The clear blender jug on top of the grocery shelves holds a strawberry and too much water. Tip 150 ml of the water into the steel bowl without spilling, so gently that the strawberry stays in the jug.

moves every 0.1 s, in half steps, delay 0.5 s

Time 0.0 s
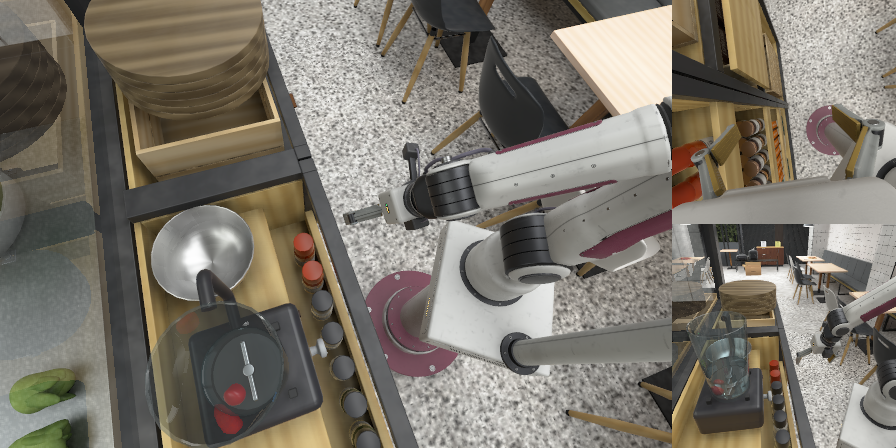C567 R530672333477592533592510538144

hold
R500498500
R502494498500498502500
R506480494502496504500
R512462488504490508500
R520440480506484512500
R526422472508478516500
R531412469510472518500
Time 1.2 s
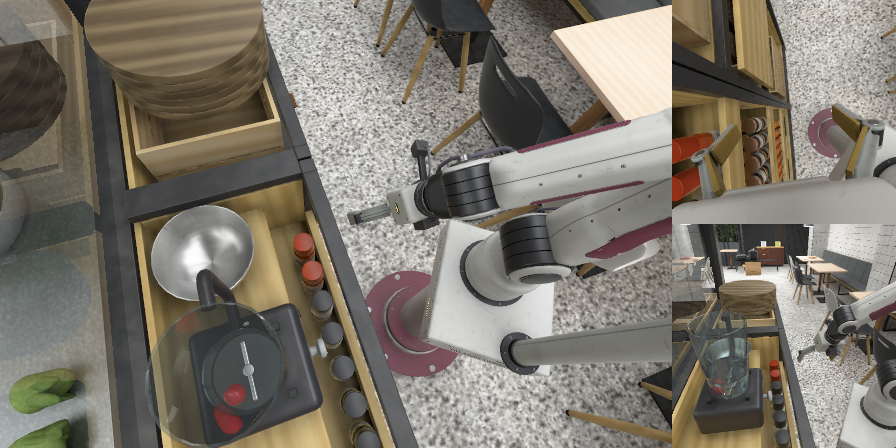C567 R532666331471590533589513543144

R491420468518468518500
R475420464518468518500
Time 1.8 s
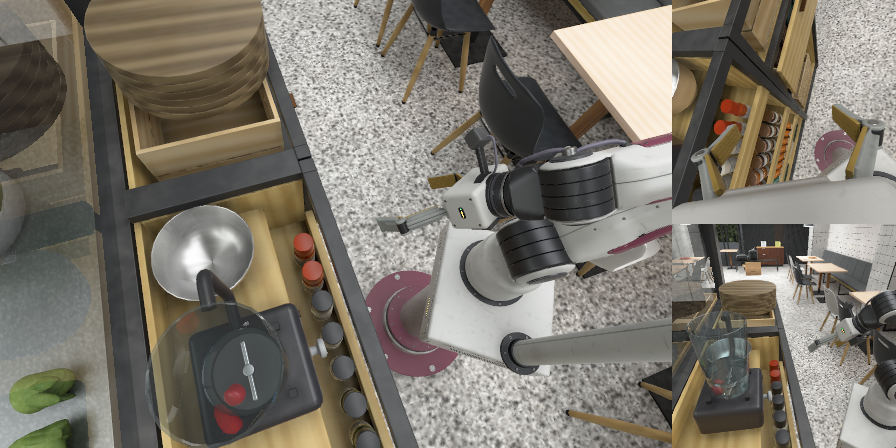C567 R539642322445578531569521570144

R429436421518472518500
R430442411516472518500
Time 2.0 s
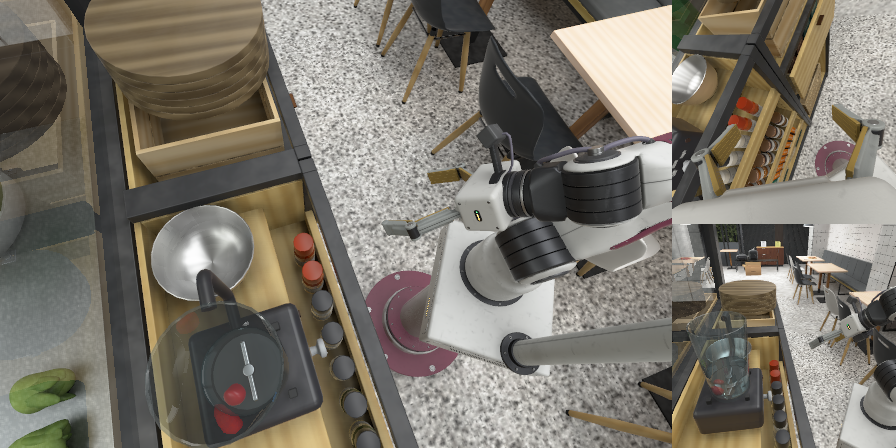C567 R537635319438572529560520577144

R432450403514472518500
R436458397514472518500
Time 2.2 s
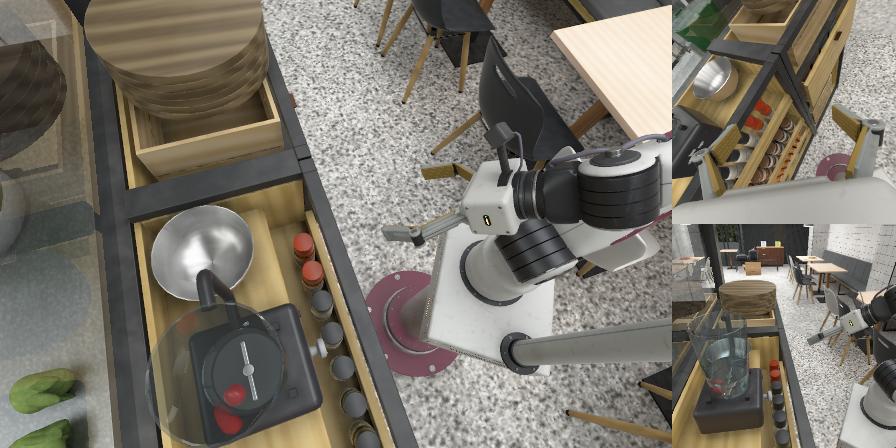C567 R533627315430566527550518584144

R440464391512472516500
R446472385512472514500
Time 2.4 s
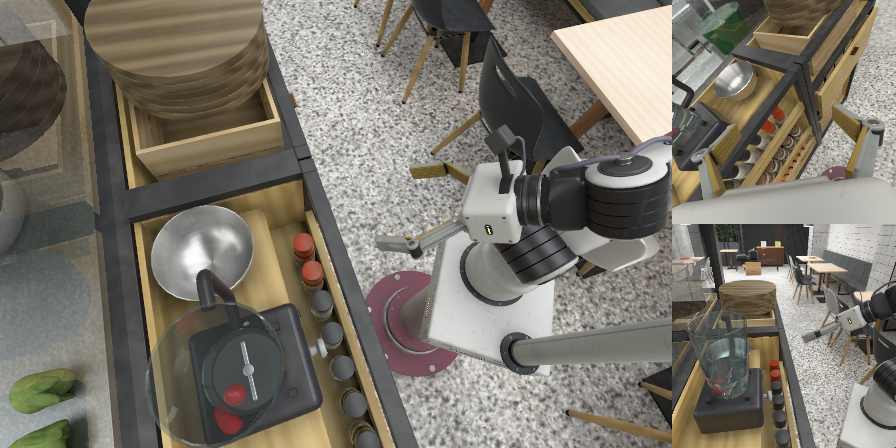C567 R527621309424561525542516590144

R452478381510474514500
R458486379510474512500
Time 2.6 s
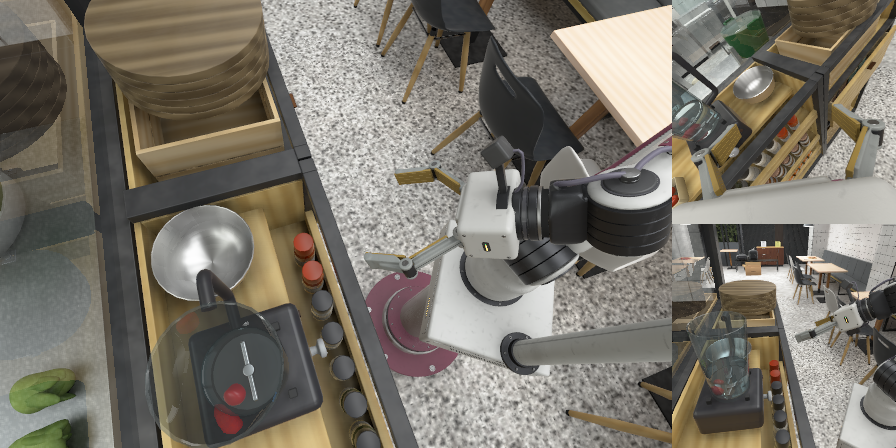C567 R520615301419555521533513593144

R464490381508474512500
R472496396506476508500
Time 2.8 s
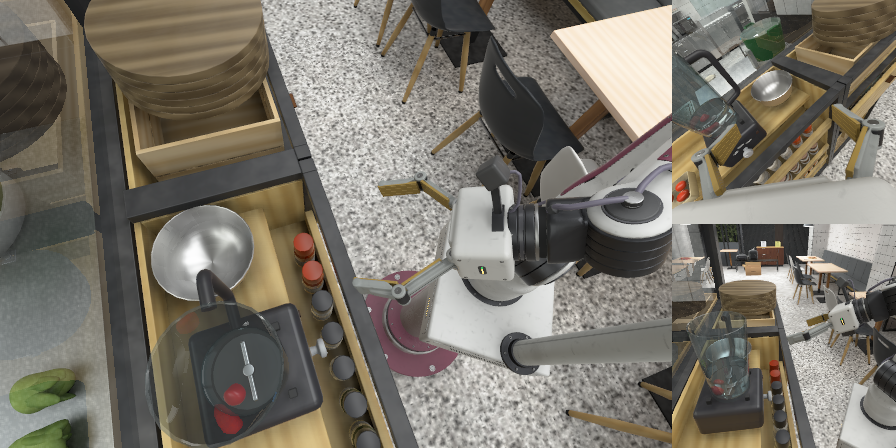C567 R514611292415550516524510596144

R481500414504480508500
R489502442504488504500
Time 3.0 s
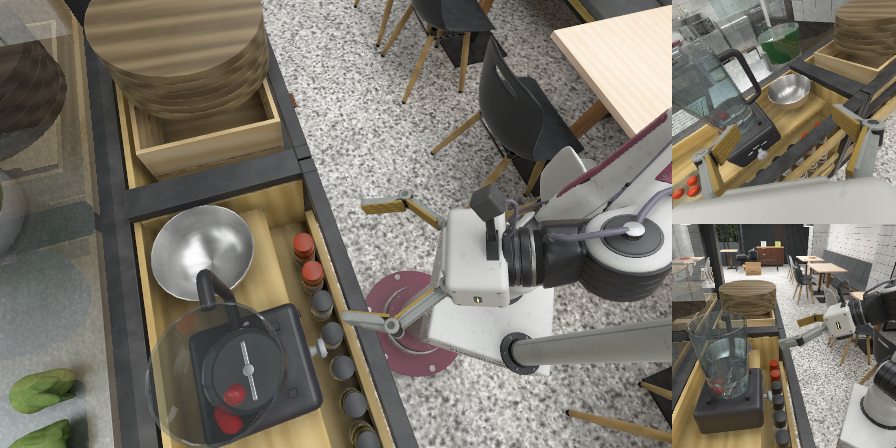C567 R509608281412546511516507598144

R495502464502492504500
R496500484
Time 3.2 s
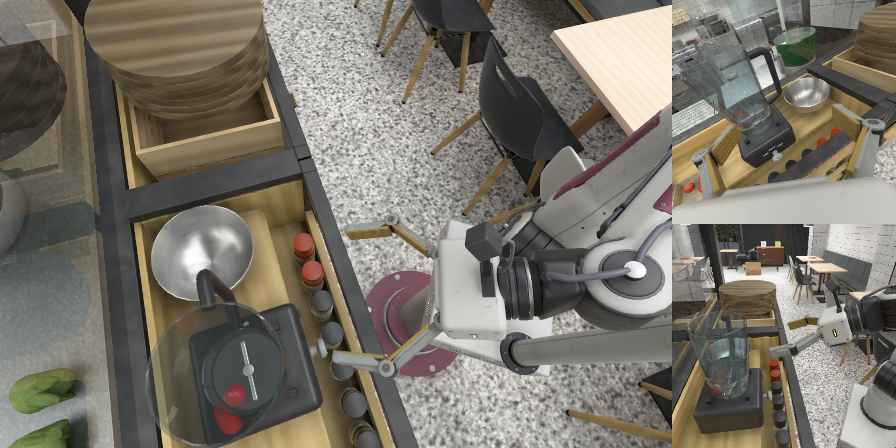C567 R505606270409542506508504600144

hold
hold
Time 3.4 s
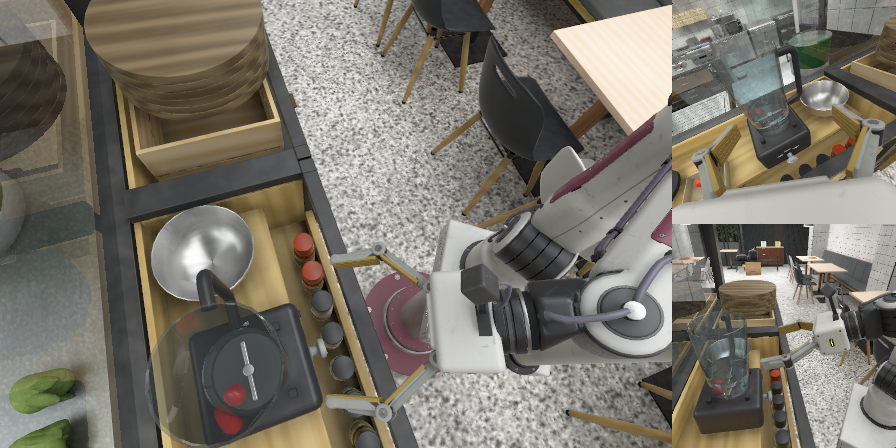C567 R502606260408539500500502600144

hold
R486502500
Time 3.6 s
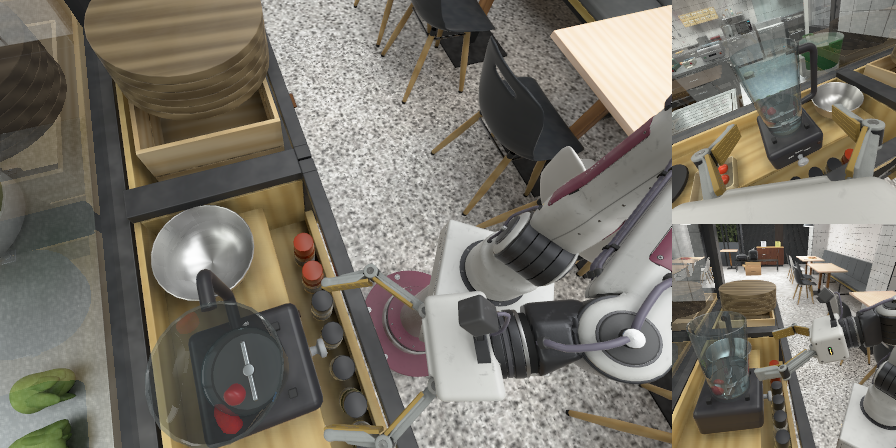C567 R501606254408538496496500600144

R470504497
R450508495
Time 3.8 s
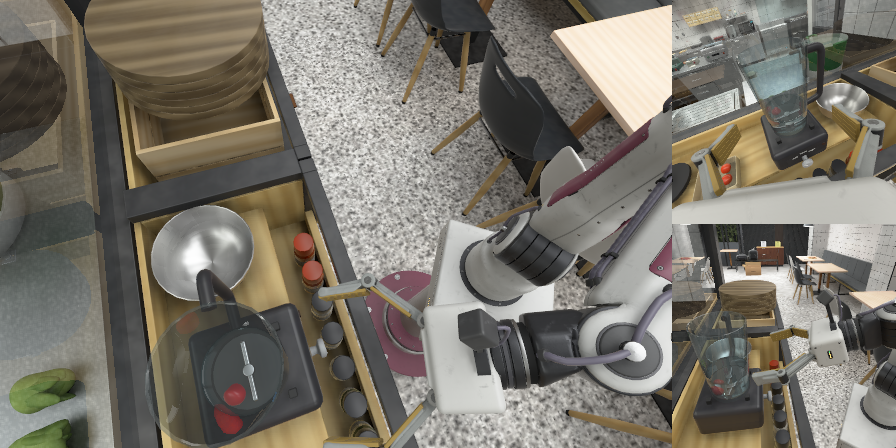C567 R500606252407537495494500600144

R438514495
R430516495
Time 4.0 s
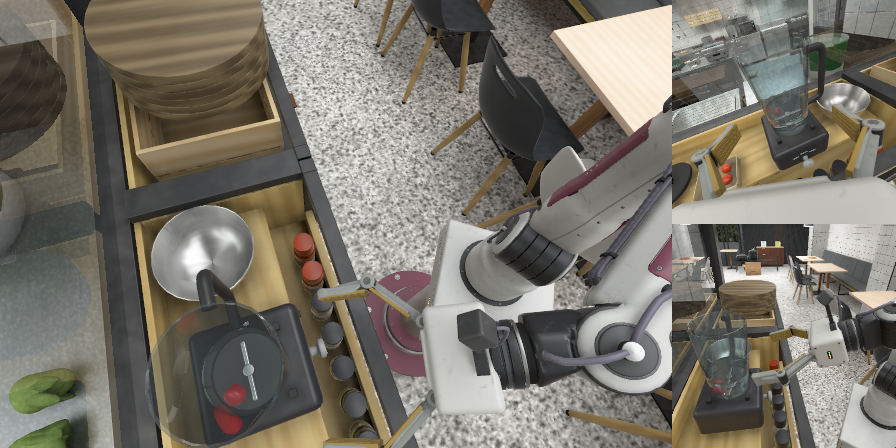C567 R500606251407537495494500600144

R428516495
R434510495
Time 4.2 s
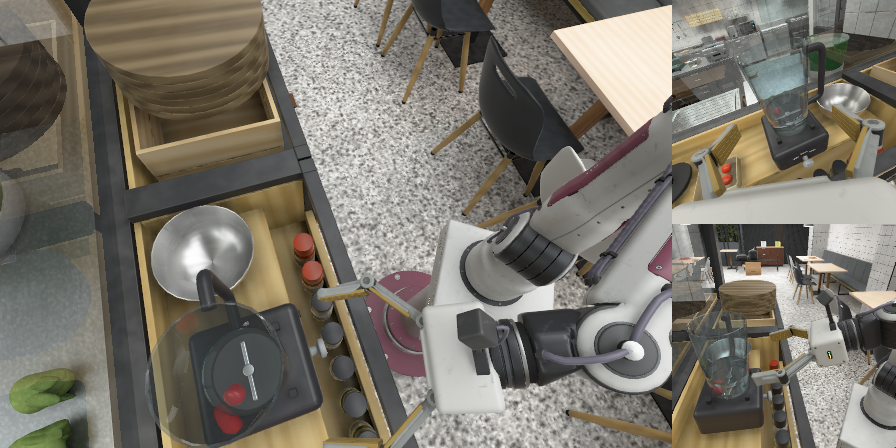C567 R500606252407537494494500600144

R440506495
R450500497
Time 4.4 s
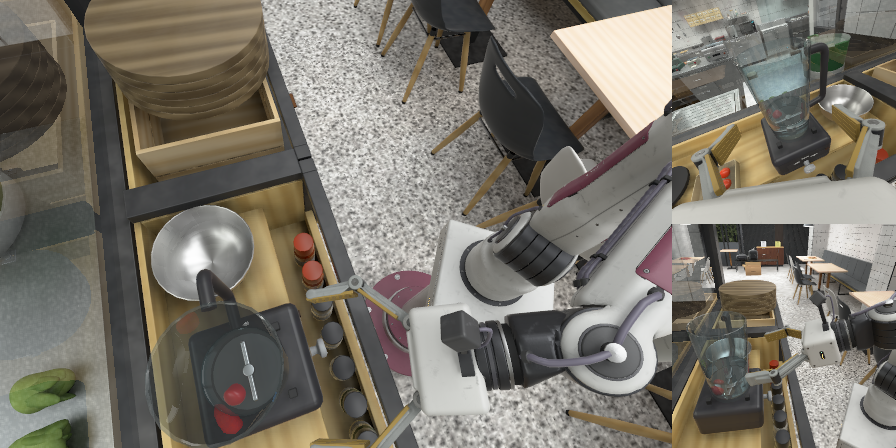C567 R496607251407537495494500600144

R458500497
R470498497
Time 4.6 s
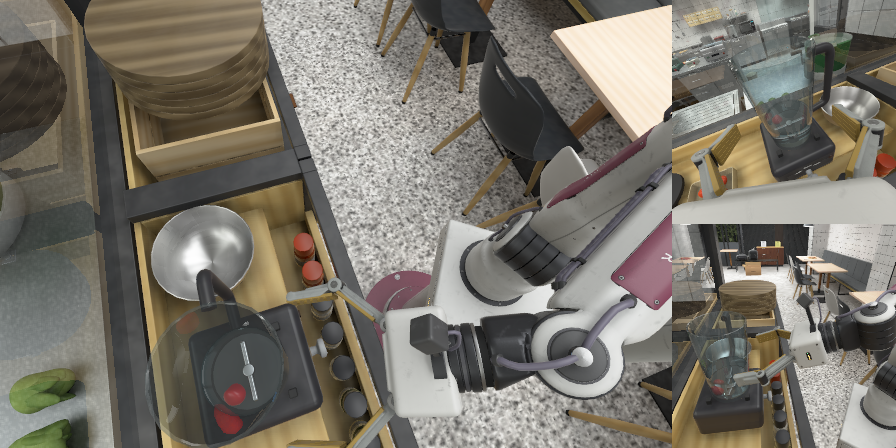C567 R489608251407537495494500600144

R480500498
R490498500
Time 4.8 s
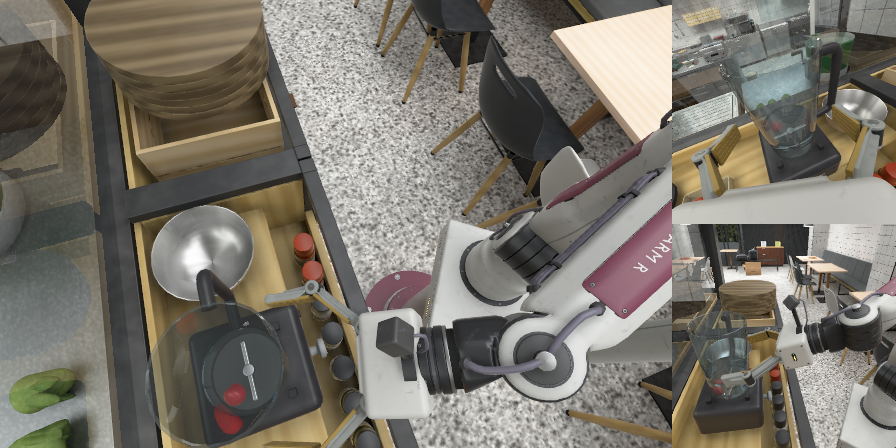C567 R483610250407538495494500600144

R494500500
hold
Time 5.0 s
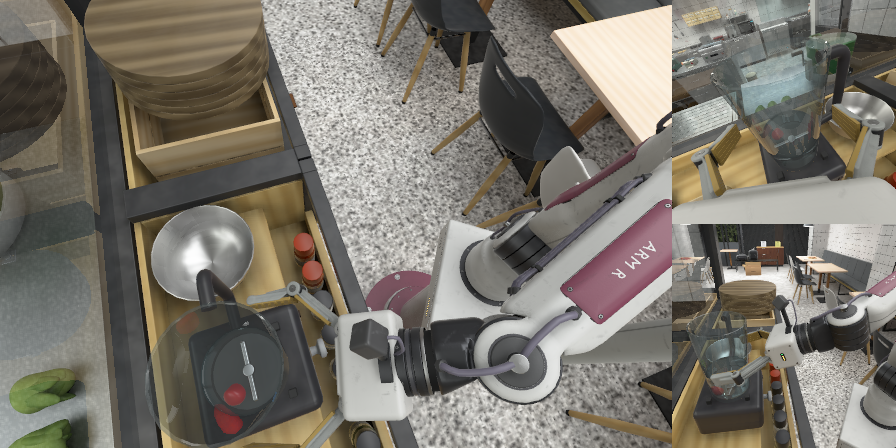C567 R478610250407538495494500600144

hold
hold
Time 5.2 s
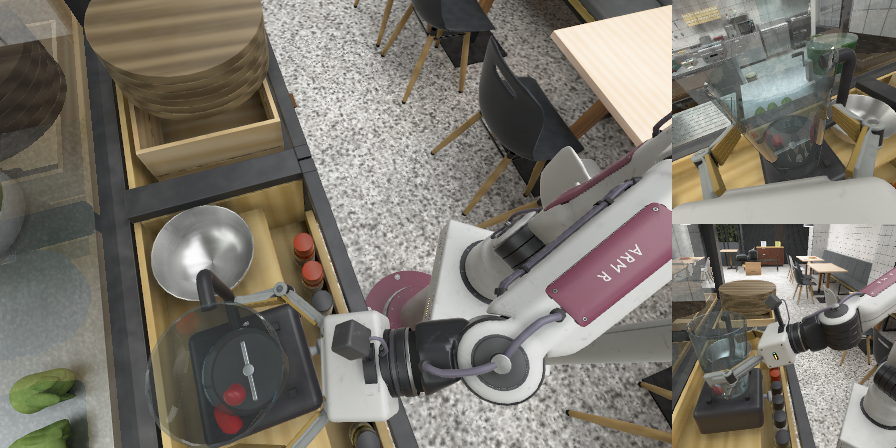C567 R475610250407538495494500600144

R500500504500500500460
R500500506500500500460
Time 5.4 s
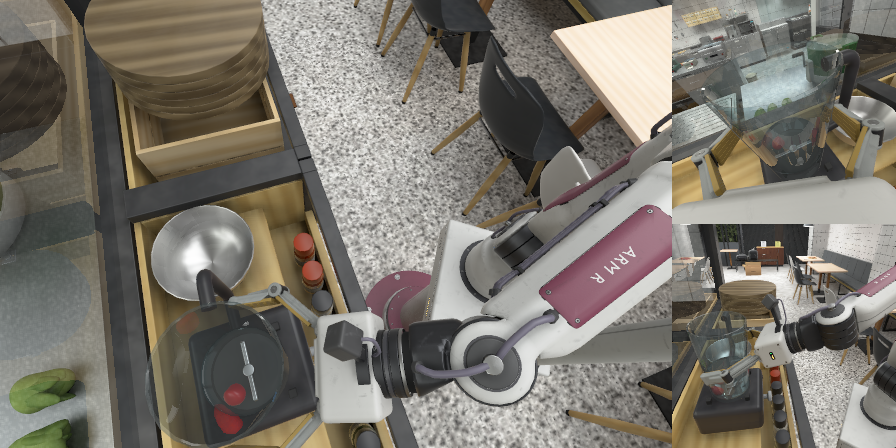C567 R473610249407537495494500600144

R500500506500500500460
hold
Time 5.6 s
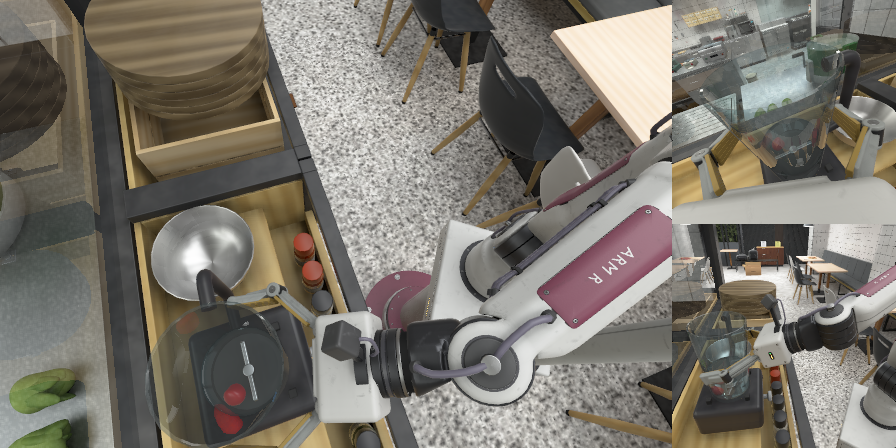C567 R473610249407537494494500600144

hold
R500500500500500500471
hold
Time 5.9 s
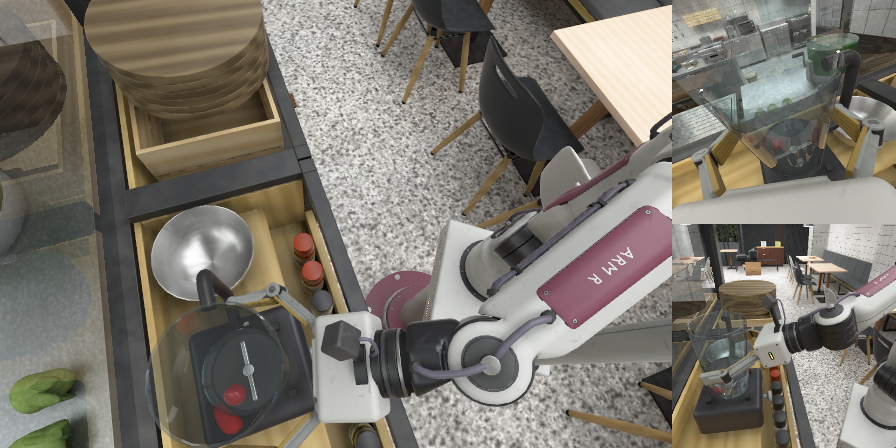C567 R473610250407537494494500600144

R500498500
R500492500
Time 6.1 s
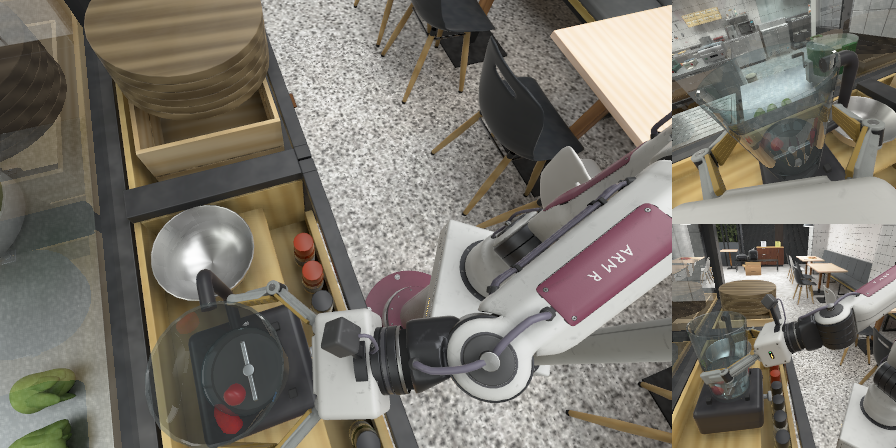C567 R473610250407537494494500600144

R500486500
R500474500
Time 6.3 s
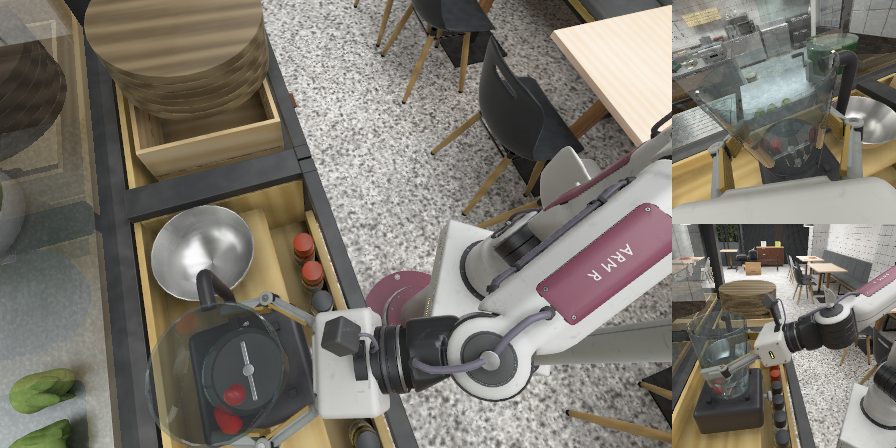C567 R473610250407537494494500600110

R500464500
R500460500
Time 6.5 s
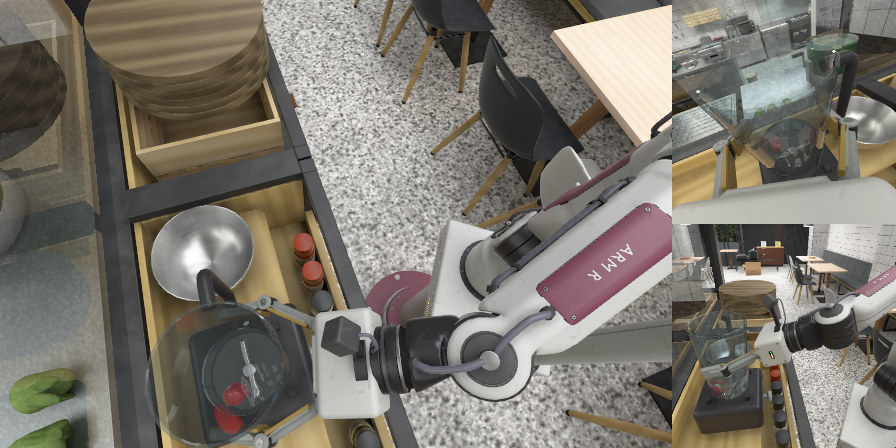C567 R473610250407537494494500600111

R502460500
R502468500
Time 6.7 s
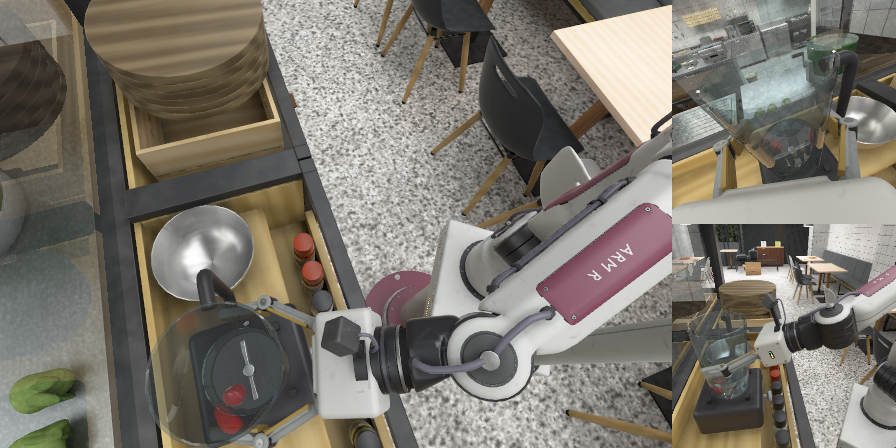C567 R473610250407537494494500600111

R502474500
hold
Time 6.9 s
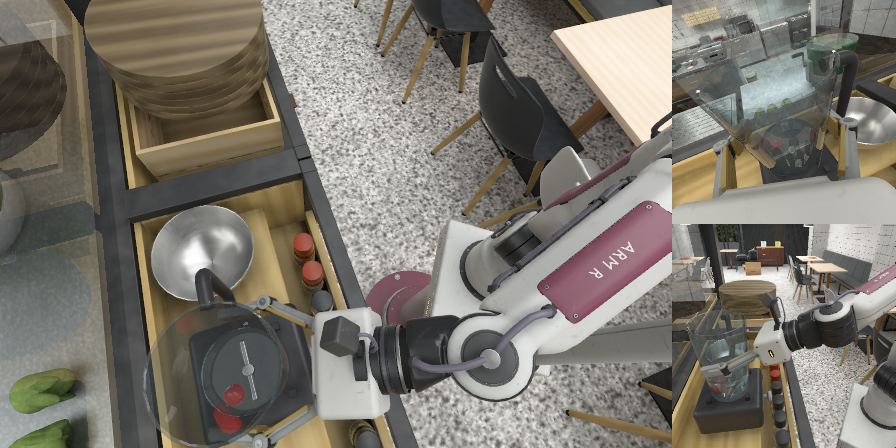C567 R473609250408538495494500600111

R502490500
hold
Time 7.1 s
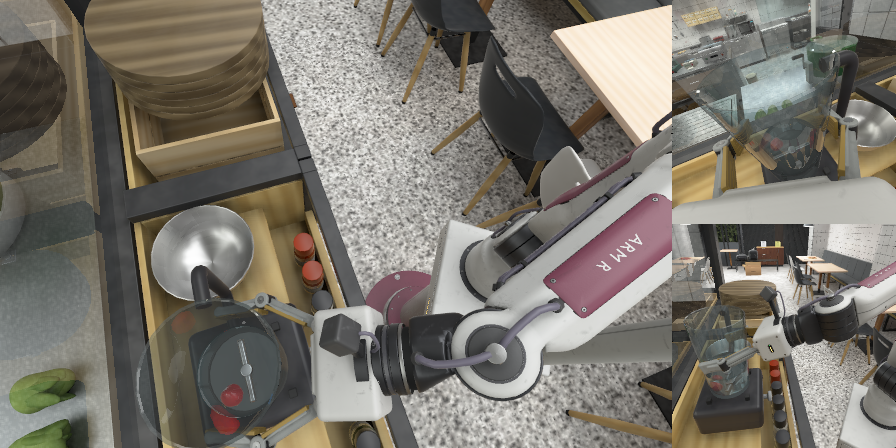C567 R473605250408538495494500600111

hold
hold
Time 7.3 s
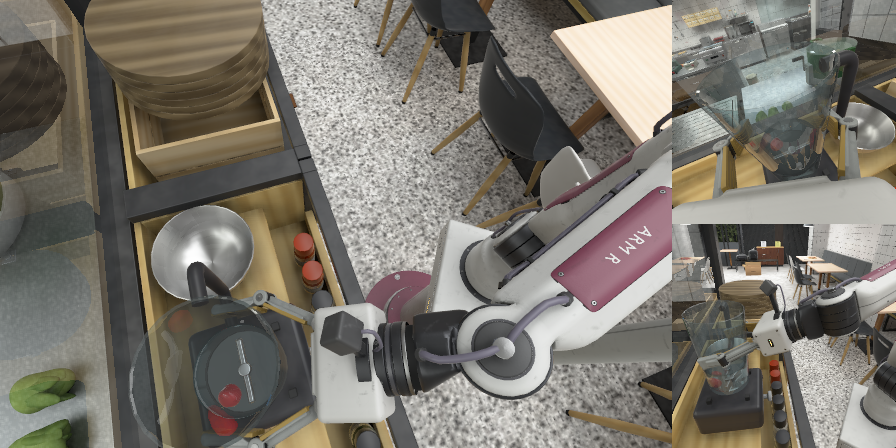C567 R473602250407538495494500600111

R500498502502500500500
R500498502506500500500
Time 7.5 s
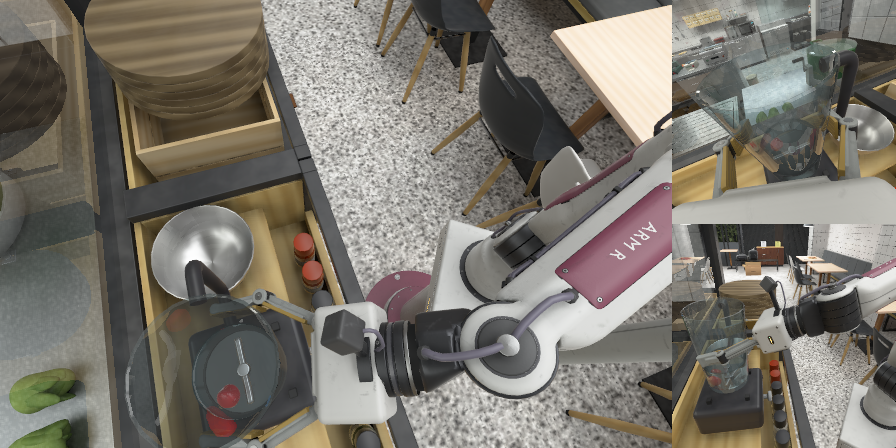C567 R473601250407537494494500600111

R500498504510500498500
R500498504512500498500
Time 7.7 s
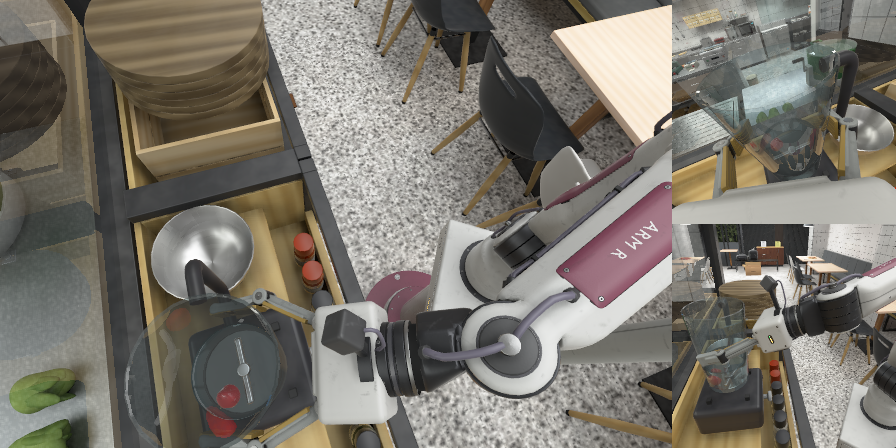C567 R473601250407537494494500600111

R498500510516500498500
R496500516518500498500
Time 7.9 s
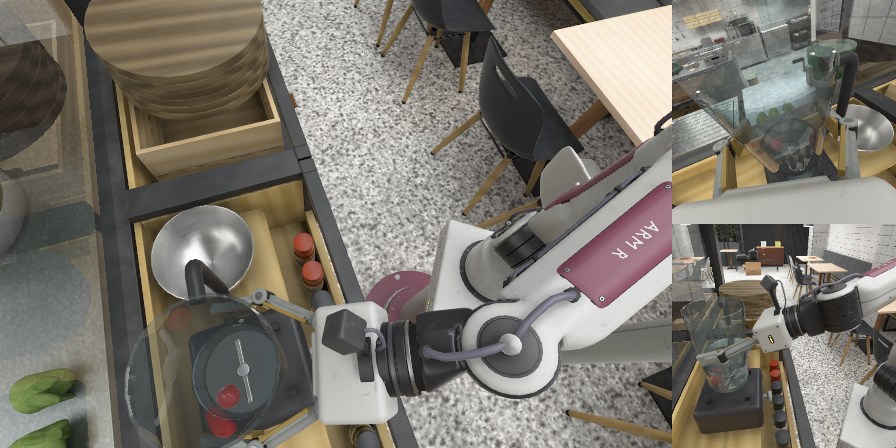C567 R473601250407537494494500600111

R492500528522500498500
R487500540526500498500
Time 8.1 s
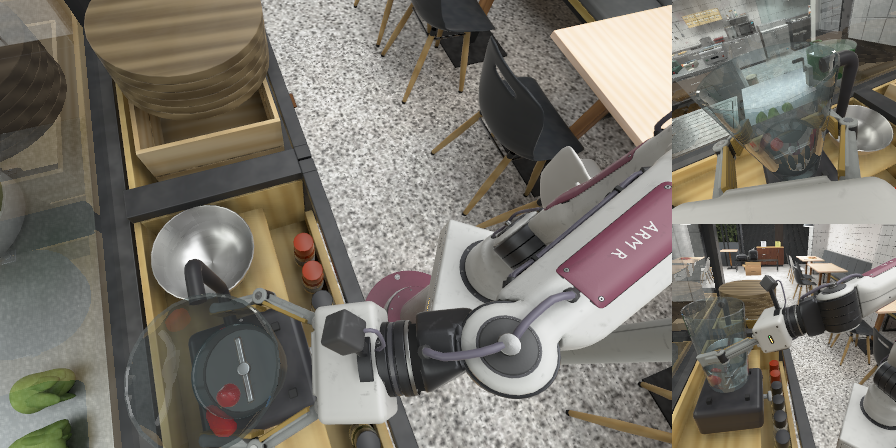C567 R473601250407537495494499600111

R483502554530500499500
R479502566530500497500
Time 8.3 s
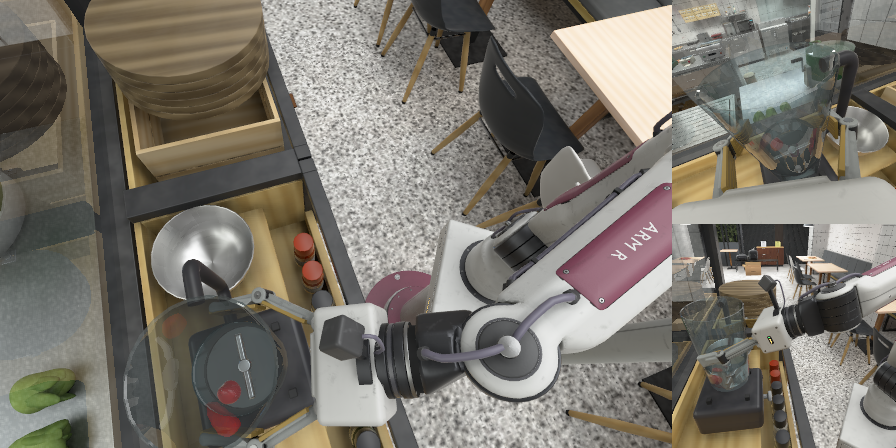C567 R473601251408538496494495600111

R475504582532500497500
R472504594534500497500
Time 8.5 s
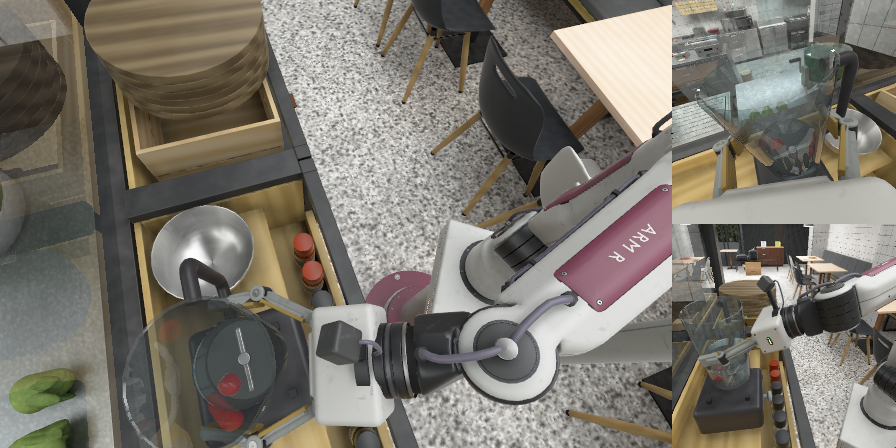C567 R472601252408539499494490599111

R470506606536500497500
R468506611536500495500
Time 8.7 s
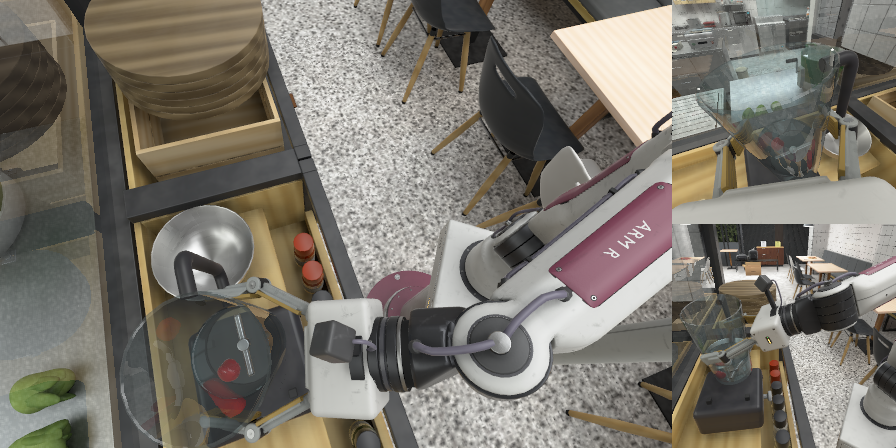C567 R471602255408540502494482598111

R466508617536502495500
R466506619536502497500
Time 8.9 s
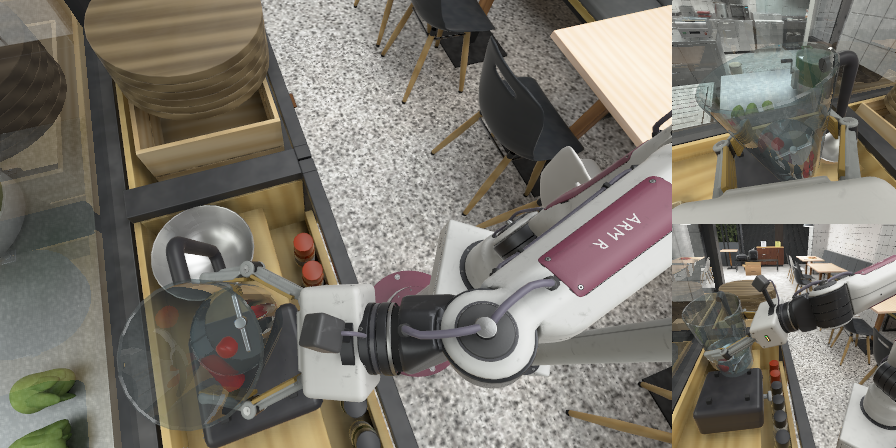C567 R469602261409540505494473596111

R466506617536502497500
R468506613536500497500
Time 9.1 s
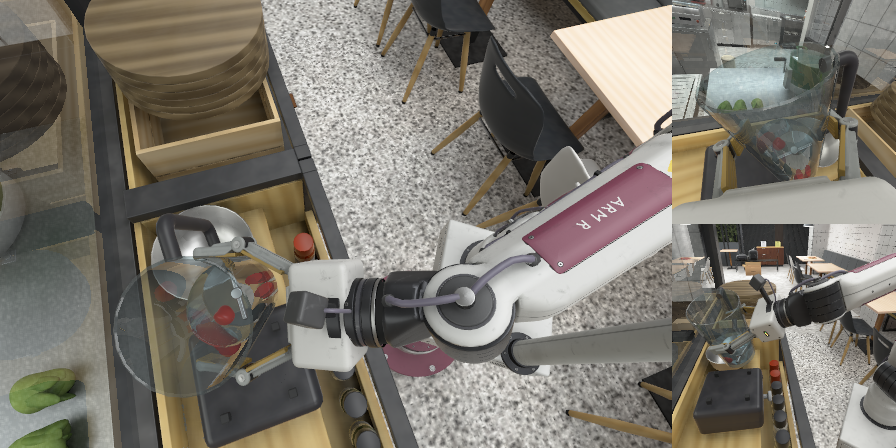C567 R467603269409540509493463593111

R470508604534502497500
R474508594534502497500
